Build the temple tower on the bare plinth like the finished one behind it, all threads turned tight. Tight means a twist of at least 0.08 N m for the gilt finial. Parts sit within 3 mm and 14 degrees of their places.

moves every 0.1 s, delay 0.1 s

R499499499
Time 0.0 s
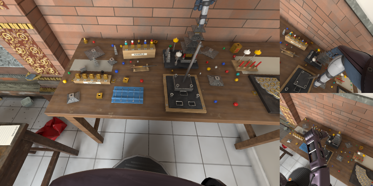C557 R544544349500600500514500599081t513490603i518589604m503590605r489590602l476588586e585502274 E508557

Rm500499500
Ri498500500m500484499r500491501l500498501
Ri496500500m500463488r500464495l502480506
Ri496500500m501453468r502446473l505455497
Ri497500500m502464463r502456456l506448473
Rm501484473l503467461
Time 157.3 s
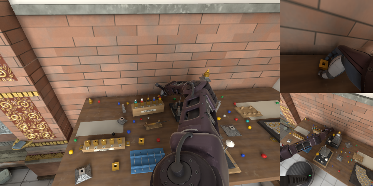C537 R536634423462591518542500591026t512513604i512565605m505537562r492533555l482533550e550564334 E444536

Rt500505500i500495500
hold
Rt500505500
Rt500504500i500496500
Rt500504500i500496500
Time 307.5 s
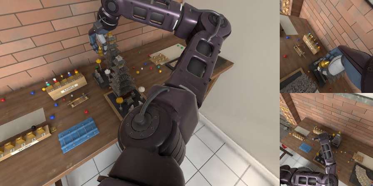C549 R464564363500600500414500551018t513522604i520553606m505552605r491536547l482535543e545537335 E425549

R539483487500482500500e530490474
R531490490500484500500e523491478
R520499494500488500500t500512497e514497486
R509508497499493499500
R503513499
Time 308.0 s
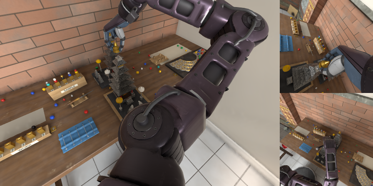C549 R479560358500600500403500526018t513522604i519553605m505552605r491536547l482535543e558533324 E425549

R499509499
hold
R499500499
R499500499
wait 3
R498501500501500501500
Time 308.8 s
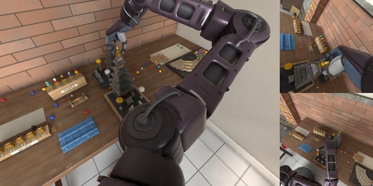C549 R479562358500600499403500526018t512522604i519553605m505552605r491536547l482535543e559534324 E425549

R498503501502500502500
R498502500501500502500
R499501499
R499502499
R499504499
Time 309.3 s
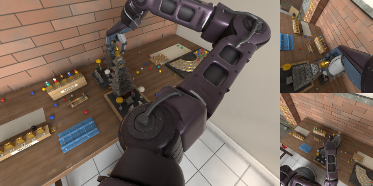C549 R479563359498600501403498526018t512522604i519553605m505552605r491536547l482535543e559535323 E425549

R499505499
R499505499
R499503500
R499501499500501500500
R499501499500508500500
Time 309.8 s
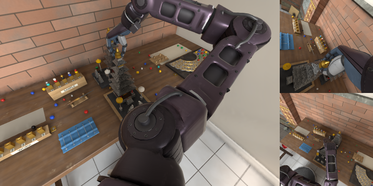C549 R479565359498600501403498526018t512522604i519553605m505552605r491536547l482535543e560535323 E425549

R499501500500518500500
R500501500500533499500
R500501500500546499500e498465487
R500501499501553500500
R500501499501554501500
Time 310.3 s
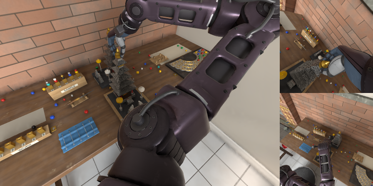C549 R479565359499600501434499575018t512522604i520553605m505552605r491536547l482535543e559523319 E425549

R500501500500555501500
R500500500500554500500e458454503
R500501500500554500500e444441496
R500501499501555499500e435442492
R500500499501555500500t502513497i500493498m500497499e432455493
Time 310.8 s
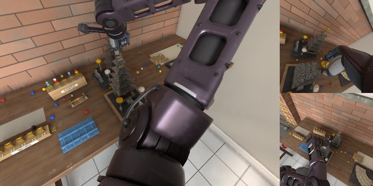C549 R480565359500600501510499599018t512522604i520553605m505551605r491536547l482535543e544504319 E425549

R500501499501553500500e437470496
R500500499500543500500e447479495
R500501499500529500500e463487495
R500500500500515500500
hold
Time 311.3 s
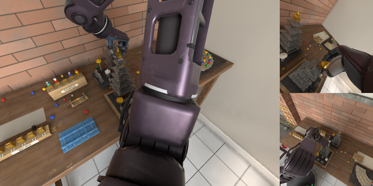C549 R480565359501600502573498569018t512521604i521552605m506552605r491536547l482535543e517489316 E425549

hold
R499502500500500501500t503510498i499496499
R497502500499499501500t501504500i500499500m500499500
R497502500499492501500t500499500i500501500m500501500
R498502500499482501500t500497500i500503500m500503500
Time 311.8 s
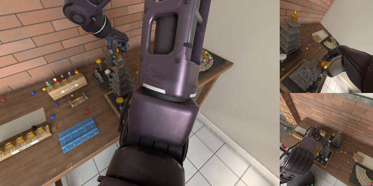C549 R479565359500600501572499569020t511521605i521553605m506553606r491536547l482535543e516489316 E425549

R498502500500465500500t500495500i500505500m500505500
R499500499500451500500t501493500i500509500m500510500r500499503l500500502e555520502
R500499498500444500500t501498500i499507500m500510499l500499503e570536506
R501500499500443500500i499504500m500505500r500498506l501498505e573551509
R500500499500442500500m500501500r500499503l500499503e564556506
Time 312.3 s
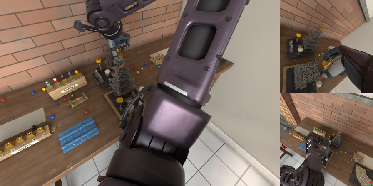C549 R479566359500600500512500599035t512515605i520562605m506563605r491535549l482534545e535496316 E425549

R498500499500442499500m500498500l500500503e553558505
R498499499501443500500r500500502l500500501
R498500499501442500500r500499502l500500501
R499499499501442500500t500501500r500500502l500500501
R499499500501442499500r500500502
